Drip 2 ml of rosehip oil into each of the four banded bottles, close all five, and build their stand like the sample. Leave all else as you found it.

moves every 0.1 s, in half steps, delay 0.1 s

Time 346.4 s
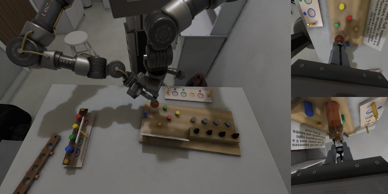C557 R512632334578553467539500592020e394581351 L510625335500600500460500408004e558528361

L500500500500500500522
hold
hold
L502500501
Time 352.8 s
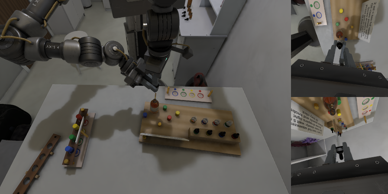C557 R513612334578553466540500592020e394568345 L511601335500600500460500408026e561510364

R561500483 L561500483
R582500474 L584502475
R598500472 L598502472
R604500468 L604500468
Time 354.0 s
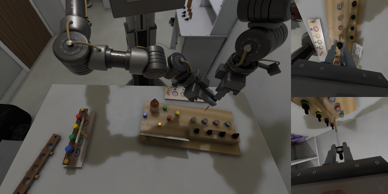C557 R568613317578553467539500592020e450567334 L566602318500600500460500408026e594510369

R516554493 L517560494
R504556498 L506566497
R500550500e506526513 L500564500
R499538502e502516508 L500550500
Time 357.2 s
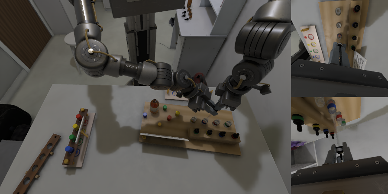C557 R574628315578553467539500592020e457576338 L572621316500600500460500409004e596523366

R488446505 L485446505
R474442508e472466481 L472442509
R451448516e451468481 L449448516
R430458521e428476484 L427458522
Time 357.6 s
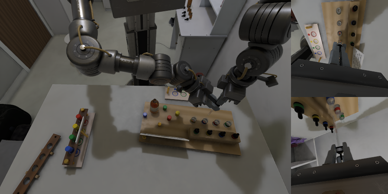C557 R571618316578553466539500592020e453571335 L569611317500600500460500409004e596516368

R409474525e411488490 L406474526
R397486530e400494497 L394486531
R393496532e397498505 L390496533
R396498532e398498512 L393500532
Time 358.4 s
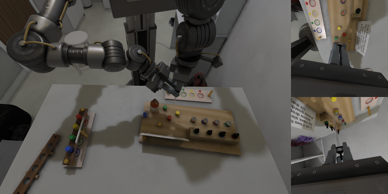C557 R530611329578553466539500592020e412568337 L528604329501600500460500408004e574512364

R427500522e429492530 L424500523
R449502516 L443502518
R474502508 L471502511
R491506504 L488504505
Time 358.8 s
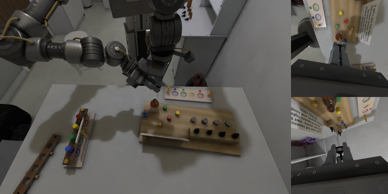C557 R513611334578552466539500592020e395567344 L511604334501600500460500408004e561513363

R500516500 L497516501
R503532499 L498530499
R501550498 L498550499e494528494
R501564498 L497564501
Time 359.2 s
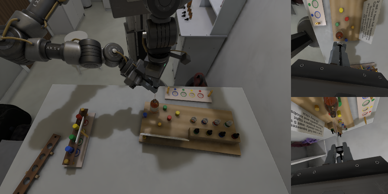C557 R512615334578553467539500592020e393569346 L510607335501600500460500408004e560516363

R503568499 L497566501
R503564499 L500562500
R503548499e509524508 L500546500
R504532500 L502528501
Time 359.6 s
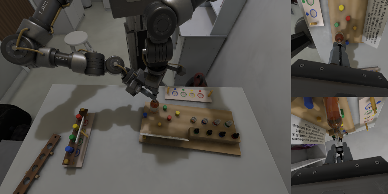C557 R511628334578552467539500592020e393579351 L510621335501600500460500408004e558525361

R504516500 L502514501
R503506499
hold
hold
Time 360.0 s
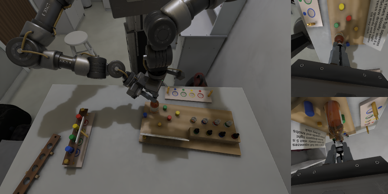C557 R512632334578553467539500592020e394581351 L510625335500600500460500408004e558528361

L500498500500498500522
hold
hold
L500500500
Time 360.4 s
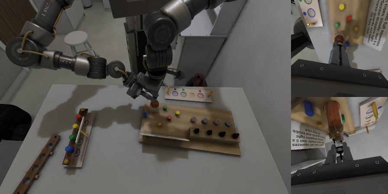C557 R512632334578552467539500592020e394581351 L510625335500600500460500408008e558528361

hold
hold
hold
hold
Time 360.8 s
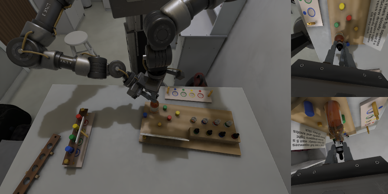C557 R512632334578553466540500592020e395581351 L510625335500600500460500408026e558528361

hold
hold
hold
L502500501
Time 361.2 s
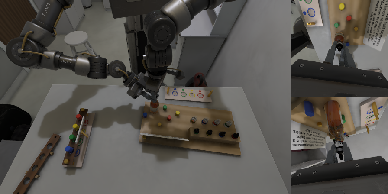C557 R512632334578553466540500592020e395581351 L510625335500600500460500408026e558528361

hold
hold
hold
hold
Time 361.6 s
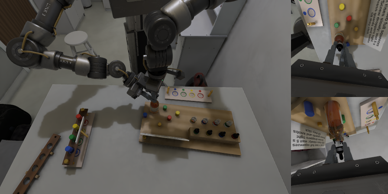C557 R512632334578553466540500592020e395581351 L510625335500600500460500408026e558528361

hold
hold
hold
hold
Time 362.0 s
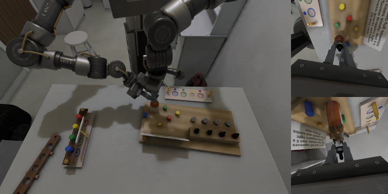C557 R512632334578553466540500592020e395581351 L510625335500600500460500408026e558528361

hold
hold
hold
hold
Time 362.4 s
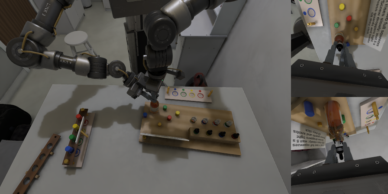C557 R512632334578553466540500592020e395581351 L510625335500600500460500408026e558528361

hold
hold
hold
hold
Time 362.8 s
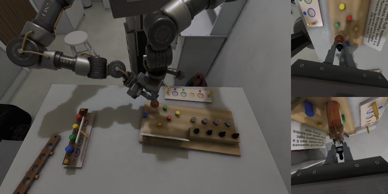C557 R512632334578553466540500592020e395581351 L510625335500600500460500408026e558528361

hold
hold
hold
hold
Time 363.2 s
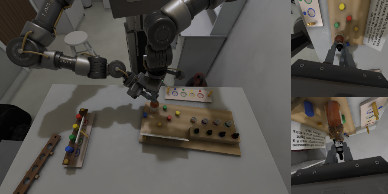C557 R512632334578553466540500592020e395581351 L510625335500600500460500408026e558528361

hold
hold
hold
hold
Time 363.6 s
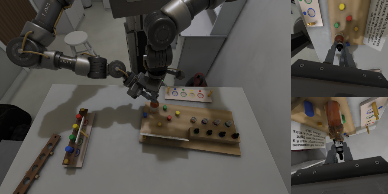C557 R512632334578553466540500592020e395581351 L510625335500600500460500408026e558528361

hold
hold
hold
hold
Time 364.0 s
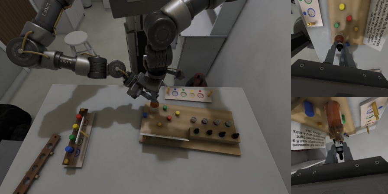C557 R512632334578553466540500592020e395581351 L510625335500600500460500408026e558528361

hold
hold
hold
hold
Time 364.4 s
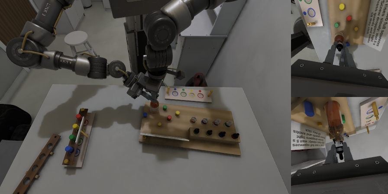C557 R512632334578553466540500592020e395581351 L510625335500600500460500408026e558528361

hold
hold
hold
hold
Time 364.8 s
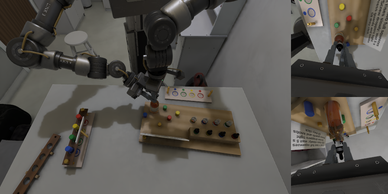C557 R512632334578553466540500592020e395581351 L510625335500600500460500408026e558528361

hold
hold
hold
hold
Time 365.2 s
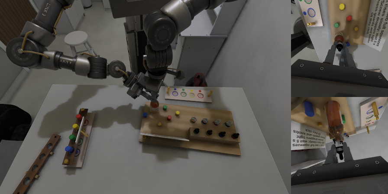C557 R512632334578553466540500592020e395581351 L510625335500600500460500408026e558528361

hold
hold
hold
hold
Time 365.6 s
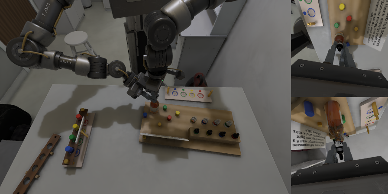C557 R512632334578553466540500592020e395581351 L510625335500600500460500408026e558528361

R500492500 L500482500
R500480500 L500464500
R500462500 L500446500
R502448501 L502434501
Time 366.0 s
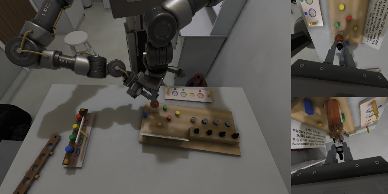C557 R512630334578553466540500592020e394580351 L510621335500600500460500408026e559525361

R502436501 L502428501
R500430500 L500428500
R500440500 L500440500e506456510
R502458501 L502458501e504464509
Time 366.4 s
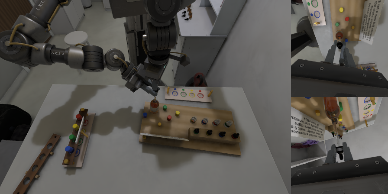C557 R512617334578553466540500592020e394572347 L510607335500600500461500408026e560515363

R508476498 L508476498
R519490495 L519490495
R539496488e541496478 L539498488
R563500484e562500469 L562500481
